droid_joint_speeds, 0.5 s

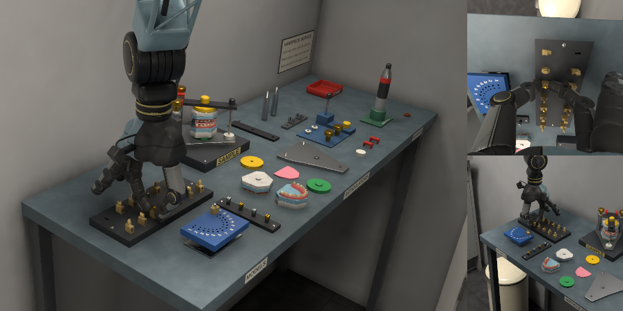R joints -59 86 -31 85 72 34 -29, 586 390 37, -3 -2 -100, 96 28 -3, 10, tips 0 -17 176, 30 116 165, 0 16 177, -30 119 162. Torso joints 860. Camera -159 841 589, 68 -57 -45, -60 -79 9

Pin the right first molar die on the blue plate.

[0.00, -0.06, 0.00, 0.05, -0.02, 0.00, -0.04, 1.00, 0.000, 0.003, -0.001, 0.000, -0.014, 0.010, 0.000, 0.000, 0.000, 0.000, -0.024, 0.016, 0.000]
